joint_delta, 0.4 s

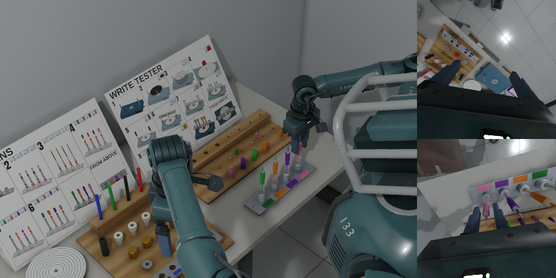R joints 78 104 -87 123 -93 81 -131, 282 -457 956, 0 0 -100, 50 87 0, 28. L joints 126 27 -102 87 -58 97 -122, 453 110 1203, 0 0 -100, 0 100 0, 110. Torso joints 425. Base. Camera 144 819 2134, 23 -71 -67, -96 -27 -4

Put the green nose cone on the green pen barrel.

R503501508500506510498500 L500500500501500499500500 B500500500
